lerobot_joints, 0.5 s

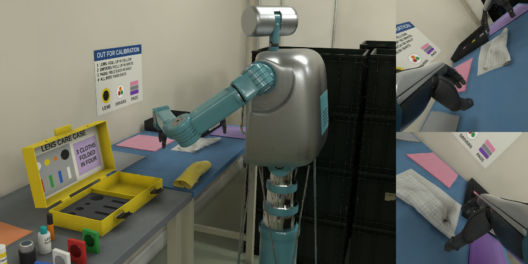R joints 58 71 -85 136 16 -74 90, 404 -280 889, 8 -1 -100, 98 -18 8, 90, tips 15 -5 125, 21 99 126, 5 102 125. L joints 54 32 -63 92 64 -41 -11, 530 39 887, 13 -22 -97, -51 82 -26, 40, tips 15 -19 124, 21 -74 125, 4 -74 125. Torso joints 324. Base. Camera -378 1782 1462, 38 -89 -26, -92 -39 1
{"right_j1.pos": 57.8, "right_j2.pos": 70.7, "right_j3.pos": -84.6, "right_j4.pos": 136.4, "right_j5.pos": 15.5, "right_j6.pos": -73.7, "right_j7.pos": 89.8, "right_grip.pos": 94, "right_thumb_x.pos": 15.1, "right_thumb_y.pos": -4.8, "right_thumb_z.pos": 124.8, "right_index_x.pos": 21.3, "right_index_y.pos": 99.2, "right_index_z.pos": 125.8, "right_middle_x.pos": 4.6, "right_middle_y.pos": 101.7, "right_middle_z.pos": 125.1, "left_j1.pos": 54.5, "left_j2.pos": 31.7, "left_j3.pos": -62.8, "left_j4.pos": 92.0, "left_j5.pos": 64.3, "left_j6.pos": -41.3, "left_j7.pos": -11.3, "left_grip.pos": 42, "left_thumb_x.pos": 14.8, "left_thumb_y.pos": -19.1, "left_thumb_z.pos": 124.2, "left_index_x.pos": 21.1, "left_index_y.pos": -74.1, "left_index_z.pos": 125.2, "left_middle_x.pos": 4.2, "left_middle_y.pos": -74.1, "left_middle_z.pos": 125.0, "t1.pos": 324.2, "forward.pos": 0.0, "left.pos": 0.0, "turn_left.pos": 0.0}

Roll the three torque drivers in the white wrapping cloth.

{"right_j1.pos": 57.4, "right_j2.pos": 70.2, "right_j3.pos": -84.4, "right_j4.pos": 135.4, "right_j5.pos": 17.0, "right_j6.pos": -74.9, "right_j7.pos": 90.8, "right_grip.pos": 82, "right_thumb_x.pos": 15.2, "right_thumb_y.pos": -0.1, "right_thumb_z.pos": 124.0, "right_index_x.pos": 21.2, "right_index_y.pos": 93.5, "right_index_z.pos": 124.9, "right_middle_x.pos": 3.9, "right_middle_y.pos": 93.0, "right_middle_z.pos": 125.1, "left_j1.pos": 54.5, "left_j2.pos": 31.7, "left_j3.pos": -62.8, "left_j4.pos": 92.0, "left_j5.pos": 64.3, "left_j6.pos": -41.3, "left_j7.pos": -11.3, "left_grip.pos": 42, "left_thumb_x.pos": 14.9, "left_thumb_y.pos": -18.9, "left_thumb_z.pos": 124.2, "left_index_x.pos": 21.1, "left_index_y.pos": -74.1, "left_index_z.pos": 125.2, "left_middle_x.pos": 4.2, "left_middle_y.pos": -74.2, "left_middle_z.pos": 125.0, "t1.pos": 324.2, "forward.pos": -0.3, "left.pos": -0.1, "turn_left.pos": 0.0}
